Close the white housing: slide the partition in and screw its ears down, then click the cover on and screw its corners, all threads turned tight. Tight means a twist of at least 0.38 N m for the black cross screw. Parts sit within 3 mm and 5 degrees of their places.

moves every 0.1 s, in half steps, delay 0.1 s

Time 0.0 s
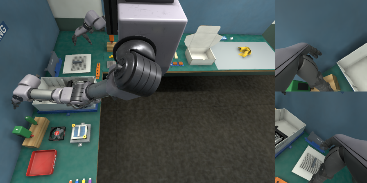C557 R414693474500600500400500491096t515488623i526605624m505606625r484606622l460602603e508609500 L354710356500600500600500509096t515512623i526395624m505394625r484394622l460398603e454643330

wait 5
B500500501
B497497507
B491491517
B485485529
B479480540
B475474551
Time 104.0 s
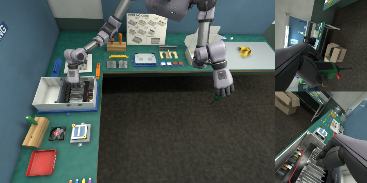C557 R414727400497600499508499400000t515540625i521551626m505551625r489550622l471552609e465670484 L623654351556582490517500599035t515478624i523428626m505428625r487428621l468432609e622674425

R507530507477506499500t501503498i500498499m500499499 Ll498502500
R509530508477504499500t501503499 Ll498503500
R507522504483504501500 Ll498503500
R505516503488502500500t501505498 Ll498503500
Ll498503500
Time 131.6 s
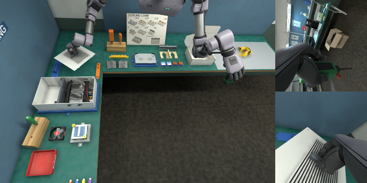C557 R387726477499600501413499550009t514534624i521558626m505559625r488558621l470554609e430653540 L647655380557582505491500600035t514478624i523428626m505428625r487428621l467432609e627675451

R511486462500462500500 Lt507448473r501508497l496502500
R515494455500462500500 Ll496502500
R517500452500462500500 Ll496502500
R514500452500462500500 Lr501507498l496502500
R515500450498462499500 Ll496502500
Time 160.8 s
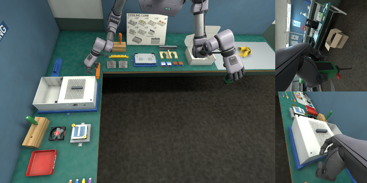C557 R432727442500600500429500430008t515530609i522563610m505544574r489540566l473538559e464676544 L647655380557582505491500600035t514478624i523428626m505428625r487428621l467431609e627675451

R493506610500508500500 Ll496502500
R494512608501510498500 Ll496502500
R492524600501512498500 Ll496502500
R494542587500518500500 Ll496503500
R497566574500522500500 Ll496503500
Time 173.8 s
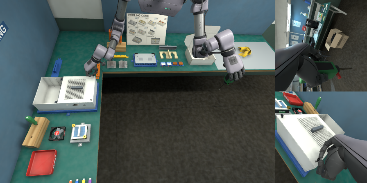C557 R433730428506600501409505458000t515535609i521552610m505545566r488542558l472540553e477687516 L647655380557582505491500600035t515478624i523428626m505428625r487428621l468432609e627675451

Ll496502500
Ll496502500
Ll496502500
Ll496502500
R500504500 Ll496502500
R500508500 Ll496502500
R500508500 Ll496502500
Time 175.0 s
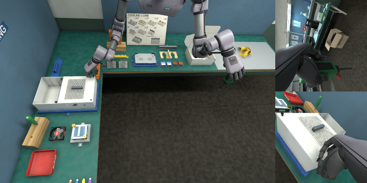C557 R433733428506600501409505458000t515535609i521552610m505545566r488542558l472540553e477687516 L647655380557582505491500600035t515478624i523428626m505428625r487428621l468432609e627675451

Ll496503500
Ll496503500
Ri500499499m500499501 Ll496503500
Rr500499501l500499501 Lr500508498l496503500
Ri500499500 Ll496503500
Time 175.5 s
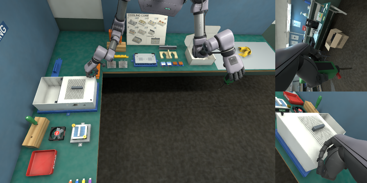C557 R433733428506600501409505458000t515535609i521553610m505544566r488542558l472540553e477687516 L647655380557582505491500600035t515478624i523428626m505428625r487428621l468432609e627675451

R500504500m500500501 Ll496503500
R500508500r500500501l500500501 Ll496503500
R502508501t500502499i500497498m500500501 Ll496503500
R503506499 Ll496503499
Ll496503499
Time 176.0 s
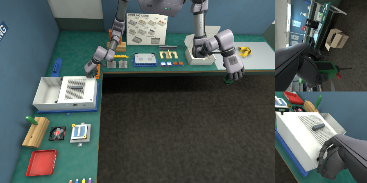C557 R433734428505600501409505458000t515538607i521552609m505544567r488541560l473539555e477687516 L647655380557582505491500600035t515478624i523428626m505428625r487428621l468432609e627675451

Ll496503500
Rt501501501i500497499 Lr500507498l496502500
Rt501502500 Ll496502500
Ll496502500
Rt500501500i500499499 Ll496502500
Rt500499500i500501500 Ll496502500
Ll496502500
Rt500498500i500501500 Ll496502500
Ri500502500 Ll496502500
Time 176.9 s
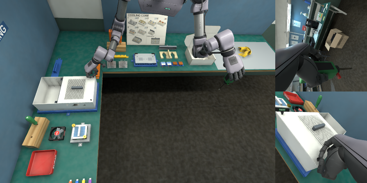C557 R433734428506600501409505458000t515538606i521553610m505544568r488541560l473539555e477687516 L647655380557582505491500600035t514478624i523428626m505428625r487428621l467432609e627675451

Rt500495501i500503500 Ll496502500
Rt501491502i501508500m500500502r500500502l500500501 Ll496502500
Rt501489503i501508500m500500504r500499504l500499503 Ll496502500
R500500500t501495501m500500505r500499504l500499504 Ll496502500
Rt500500501m500500504r500499503 Ll496502500
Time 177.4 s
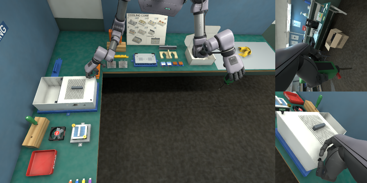C557 R433734428506600501409505458009t515528608i522561610m505544571r489541563l473538557e478687516 L647655380557582505491500600035t514478624i523428626m505428625r487428621l467432609e627675451

Rt500502500r500500502 Ll496502500
Rt500502500l500500501 Ll496503500
Rm500500501r500500501 Ll496503500
Ll496502500
R500494500 Ll496502500
R500488500 Ll496503500
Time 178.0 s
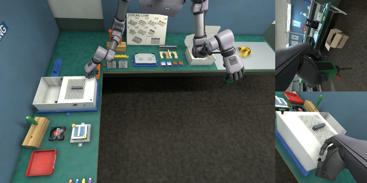C557 R433734428506600501409505458008t516530609i522563610m505544574r489540566l473538559e477687516 L647655380557582505491500600035t514478624i523428626m505428625r487428621l467432609e627675451

R500478500 Ll496503500
R501470498 Ll496503500
R499464497 Ll496503500
R498464499 Ll496503500
R500474500 Ll496503500
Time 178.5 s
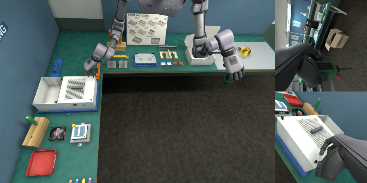C557 R433726428505600500409505458008t516530609i522563610m505544574r489540566l473538559e476686516 L647655380557582505491500600035t515478624i523428626m505428625r487428621l468432609e627675451

Ll496503500
Ll496503500
Ll496503500
R500498500 Ll496503500
R501486498 Ll496503500
R501470498500498500500 Ll496503499
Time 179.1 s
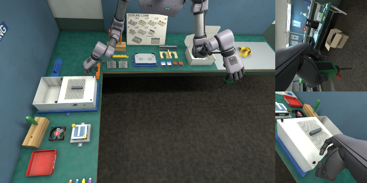C557 R433724428506600501409505458008t516530609i522563610m505544574r489540566l473538559e475686516 L647655380557582505491500600035t515478624i523428626m505428625r487428621l468432609e627675451

R504456493500492500500 Ll496503499
R510452488500484500500 Ll496503500
R517462480500474500500 Ll496502500
R521474475499468502500 Ll496502500
R523482472497464501500 Ll496502500
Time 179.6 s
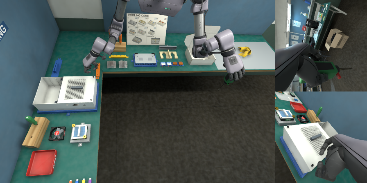C557 R435715425505600501415505448008t516530609i522563610m505544574r489540566l473538559e474686515 L647655380557582505491500600035t515478624i523428626m505428625r487428621l468432609e627675451

R525484473497464501500 Ll496502500
R525484473499464502500 Ll496502500
R525484473500464500500 Ll496502500
R524484470498464499500 Ll496502500
R523484472497466501500 Ll496502500
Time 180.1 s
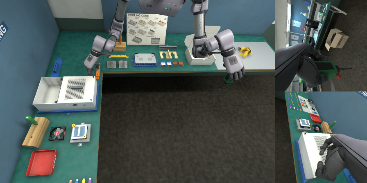C557 R441710418504600502436504423008t516530609i522563610m505544574r489540566l473538559e474686512 L647655380557582505491500600035t514478624i523428626m505428625r487428621l467432609e627675451

R524484475499464502500 Ll496502500
R525484473499464502500 Ll496502500
R523482472497464501500 Ll496502500
R525484473498464499500 Ll496502500
R524484475500464500500 Ll496502500
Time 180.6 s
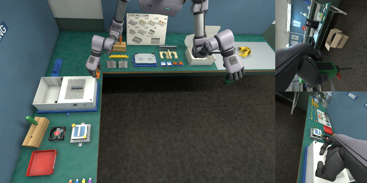C557 R447706411502600501464502407008t516530609i522563610m505544574r489540566l473538559e473686507 L647655380557582505491500600035t514478624i523428626m505428625r487428621l467432609e627675451

R525484473499464502500 Ll496502500
R525484473497464501500 Ll496502500
R525484473498464499500 Ll496502500
R522482474500466500500 Ll496502500
R522484474499468502500 Ll496502500
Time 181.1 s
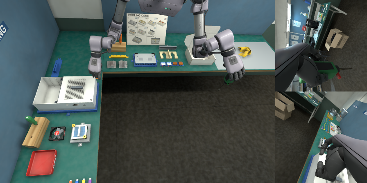C557 R454701403501600501500501400008t516530609i522563610m505544574r489540566l473538559e471685498 L647655380557582505491500600035t514478624i523428626m505428625r487428621l467432609e627675451

R519488479500472500500 Ll496502500
R514492485498480499500 Ll496503500
R506496494498490499500 Ll496503500
Ll496502500
Ll496502500
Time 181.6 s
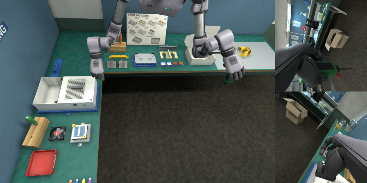C557 R458699400500600500519500402008t516530609i522563610m505544574r489540566l473538559e470684494 L647655380557582505491500600035t515478624i523428626m505428625r487428621l468432609e627675451

Ll496502500
Ll496503500
Ll496503500 B500502498
Ll496503500 B500504495
Ll496503500 B500508490
Ll496503500 B500512485
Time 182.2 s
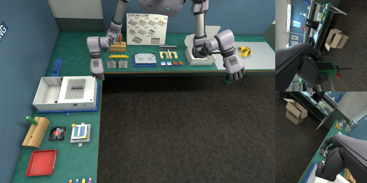C557 R458699400500600500518500402008t516530609i522563610m505544574r489540566l473538559e471684494 L647655379557582505492500600035t515478624i523428626m505428625r487428621l468432609e628675451

Ll496503500 B500516481
Ll496503500 B500519477
R501500498 Ll496503500 B500522473
Ll496503500 B501526468
Ll496503500 B501529465
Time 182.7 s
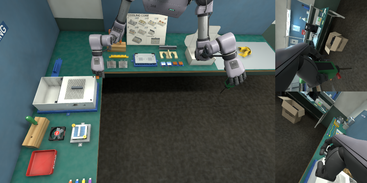C557 R458699406500600500510500401008t516530609i522563610m505544574r489540566l473538559e478684499 L645655371557582501499500600035t515478624i523428626m505428625r487428621l468432609e631675444

Ll496503500 B501532461
Ll496503500 B501535456
Ll496503499 B501539452
Ll496503499 B501541450
Ll496503500 B502545445
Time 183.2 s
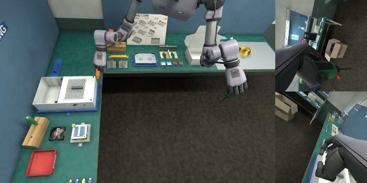C557 R461699418500600500494500400008t516530609i522563610m505544574r489540566l473538559e498684507 L639655352557582491516500599035t515478624i523428626m505428625r487428621l468432609e639675424

Ll496502500 B502547442
Ll496502500 B502550439
Ll496502500 B502552436
Ll496502500 B503555432
Ll496502500 B503557429
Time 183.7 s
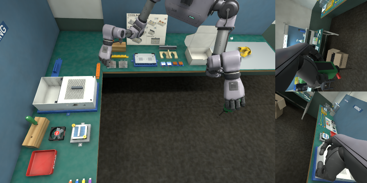C557 R468699433500600500472500404008t516530609i522563610m505544574r489540566l473538559e524684512 L627655329553582479537500593035t514478624i523428626m505428625r487428621l467432609e642675399

Ll496502500 B504560426
Ll496502500 B504561425
Ll496502500 B504563423
Ll496502500 B504565420
Ll496502500 B504566419
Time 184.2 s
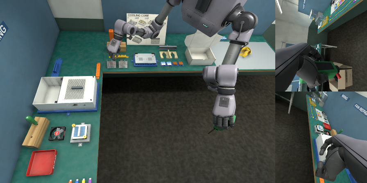C557 R480699449500600499446500416008t516530609i522563610m505544574r489540566l473538559e557684509 L605655305546582465561500579035t514478624i523428626m505428625r487428621l467432609e639675368

Ll496502500 B504567417
Ll496502500 B504568416
Ll496502500 B505570414
Ll496502500 B505570414
Ll496502500 B505572411
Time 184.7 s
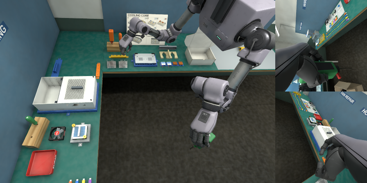C557 R497699461500600499425500434008t516530609i522563610m505544574r489540566l473538559e585684499 L578655289534582454581500559035t514478624i523428626m505428625r487428621l467432609e629675343

Ll496502500 B505572412
Ll496502500 B505572412
Ll496503500 B505573409
Ll496503500 B505572410
Ll496502500 B505573410
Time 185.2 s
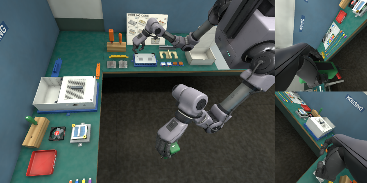C557 R521699469500600499408500462008t516530609i522563610m505544574r489540566l473538559e615684476 L541655279517582445595500530035t514478624i523428626m505428625r487428621l467432609e606675314

Ll496502500 B505573411
Ll496503500 B505571413
Ll496503500 B505571413
Ll496503500 B505571412
Ll496503500 B505570413
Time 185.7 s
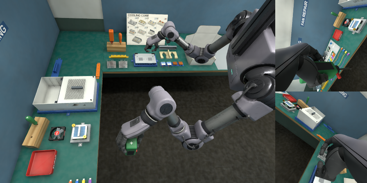C557 R545699469500600499400500493008t516530609i522563610m505544574r489540566l473538559e637684445 L503655283499582443600500497035t515478624i523428626m505428625r487428621l468432609e576675294

Ll496503500 B505568416
R499498502501500498500 Ll496503500 B504567418
Ll496503500 B504567418
Ll496503500 B504564421
Ll496503500 B504563422
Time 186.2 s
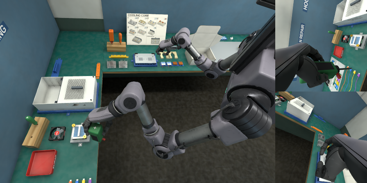C557 R567699461500600499403500524008t516530609i522563610m505544574r489540566l473538559e647684410 L470655297481582446594500467035t515478624i523428626m505428625r487428621l468432609e543675286

Ll496503500 B503560426
Ll496503500 B503559428
Ll496503500 B503557430
Ll496503499 B503554434
Ll496503499 B502551438
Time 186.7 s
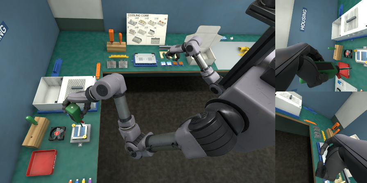C557 R584699448500600500414500552008t516530609i522563610m505544574r489540566l473538559e646684373 L443655320466582454580500440035t515478624i523428626m505428625r487428621l468432609e507675288

Ll496503500 B502549439
Ll496502500 B502546442
Ll496502500 B502543447
Ll496502500 B501540451
Ll496502500 B501538454
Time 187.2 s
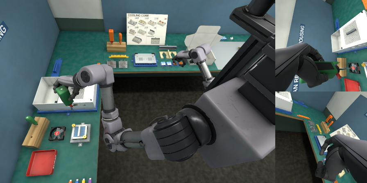C557 R594699436500600500427500569008t516530609i522563610m505544574r489540566l473538559e639684350 L430655341457582462566500425035t515478624i523428626m505428625r487428621l468432609e486675295

Ll496502500 B501534458
Ll496502500 B501532461
Ll496502500 B500527466
Ll496502500 B500524470
Ll496502500 B500521474
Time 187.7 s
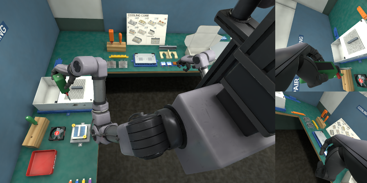C557 R599699426500600500438500579008t516530609i522563610m505544574r489540566l473538559e631684336 L423655356452582469554500416035t514478624i523428626m505428625r487428621l467432609e473675302

Ll496502500 B500518479
Ll496502500 B500514483
Ll496502500 B500510487
Ll496502500 B500507492
Ll496502500 B500503496
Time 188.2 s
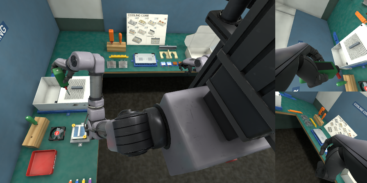C557 R601699422500600500443500583008t516530609i522563610m505544574r489540566l473538559e628684330 L420655363450582472549500413035t514478624i523428626m505428625r487428621l467432609e467675306

Ll496502500
R502500501 Ll496502500
Ll496502500
Ll496503500
Ll496503500
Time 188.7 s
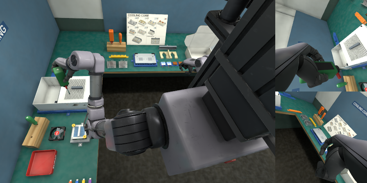C557 R602699421500600500444500583008t516530609i522563610m505544574r489540566l473538559e628684330 L420655364450582472548500412035t514478624i523428626m505428625r487428621l467432609e467675306

Ll496502500
Ll496502500
Ll496503500
Lt508448472l496503500
Ll496503500
L501500506l496503500
L506510520500502500500l496502500
L510520540500504500500r500506499l496502500
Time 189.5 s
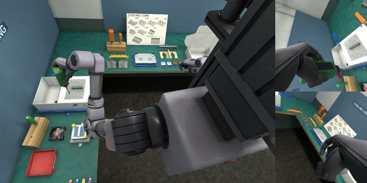C557 R602699421500600500444500583008t516530609i522563610m505544574r489540566l473538559e628684330 L420655364450582472548500412035t515478624i523428626m505428625r487428621l468433609e469675307

L515534565501506498500t506448472l496502500
L519544584501510498500l496502500
L524550592501510498500l496503500
L525552595503510499500l496503500
L523552596503510499500l496503500
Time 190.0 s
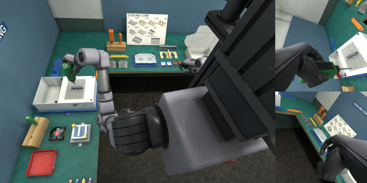C557 R602699421500600500444500583008t516530609i522563610m505544574r489540566l473538559e628684330 L425666384450583476542499409035t515478624i523428626m505428625r487428621l468432609e484676319

L522552598501510498500l496503500
L523550596503510499500l496503500
L523552596503512499500l496503500
L522552595503512499500l496503499
L520548594503510499500l496503499
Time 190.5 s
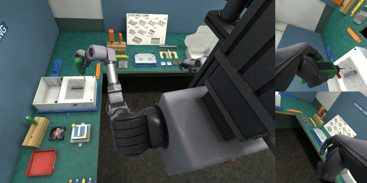C557 R602699421500600500444500583008t516530609i522563610m505544574r489540566l473538559e628684330 L431680409449584481533500406035t515478624i523428626m505428625r487428621l468432609e492670330

L521540585504508498500l496503500
L516532570l496502500
L512520548l496502500
L506508528500502500500l496502500
L503502514l496502500
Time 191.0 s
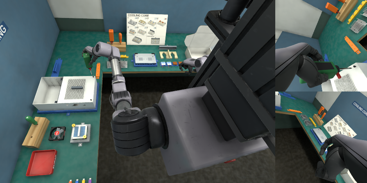C557 R602699421500600500444500583008t516530609i522563610m505544574r489540566l473538559e628684330 L436689427449584485529500404035t515478624i523428626m505428625r487428621l468432609e494663339

L500498504l496502500
Lr500507498l496502500
Ll496502500
Ll496502500
Ll496502500
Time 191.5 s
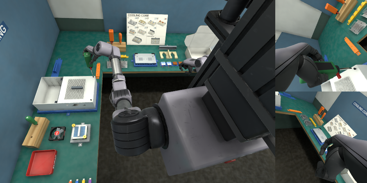C557 R602699421500600500444500583008t516530609i522563610m505544574r489540566l473538559e628684330 L436690428449584485529500404035t515478624i523428626m505428625r487428621l468432609e494663339

Ll496502500
L499496502l496502500
Ll496502500
Ll496502500
Ll496502500
Ll497502500
L500504500500498500500l497502500
L499510502498498499500l497502500
L499514502498498499500l497503500
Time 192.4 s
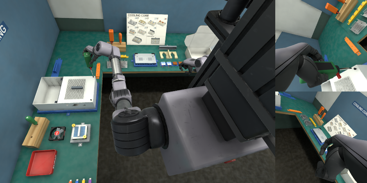C557 R602699421500600500444500583008t516530609i522563610m505544574r489540566l473538559e628684330 L436691428449585484529500404035t515478624i523428626m505428625r487428621l468432609e494663339

L499514502498498499500l497503500
L500518500l497503500
L500522500l497503500
L500522500l497503500
L501528498r500507499l497503500
